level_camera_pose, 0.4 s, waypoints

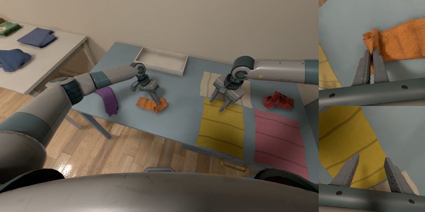R 312 595 377, 0 100 1, -55 -1 84, 60. L -8 704 462, 43 87 -25, -75 49 45, 7. Base. Head 0 58. Camera 1583, 0 85 53, 100 0 0
R578649344500600501445499584060 L498676365543587475425549545007 B500500500 E500500

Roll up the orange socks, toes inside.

L494680367557578474429563532005 E501500
